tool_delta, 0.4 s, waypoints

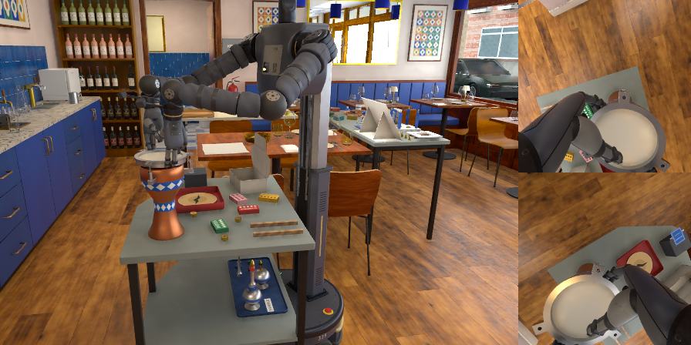R -381 336 1417, 37 68 -63, -34 73 59, 90, tips 15 -6 125, 24 99 125, 6 99 125, -10 40 66, -21 39 60. L -319 336 1311, -38 67 64, -34 -74 58, 90, tips 15 6 125, 23 -99 126, 6 -99 125, -10 -40 66, -22 -39 60. Base. Camera 666, 0 30 95, 100 0 0

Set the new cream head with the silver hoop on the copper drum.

R500502510503499501485t500500500i500495501m501493501r500500500l500500500 L499499510498500500485t500500499i500501500m501511500r500500500l500500500 B500500500
